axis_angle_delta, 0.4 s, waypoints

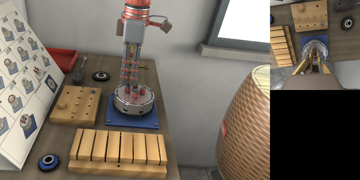R 525 16 945, 0 -1 -100, 15 -99 1, 14. Base. Camera 432 551 1256, 11 -83 -55, -97 -20 12

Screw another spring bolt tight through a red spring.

position: 0.0 0.0 0.0; rotation: 0.00 0.00 1.00 55.8
base: 0.0 0.0 0.0
